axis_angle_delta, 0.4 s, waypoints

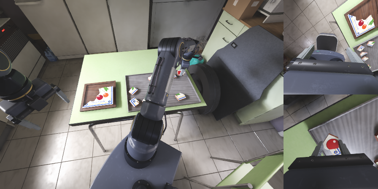R 59 -780 60, 0 -1 -100, -33 94 0, 52. L 373 -59 318, 0 0 -100, 0 -100 0, 110. Base. Head -60 55. Camera 7 -65 686, 28 -49 -82, -87 -49 0

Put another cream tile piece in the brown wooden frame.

right position: 7.1 7.9 1.1; rotation: 0.01 0.01 1.00 26.9; gripper: 4.1
left position: 0.0 0.0 0.0; rotation: -0.89 -0.46 -0.03 0.1
head: 0.1 0.0
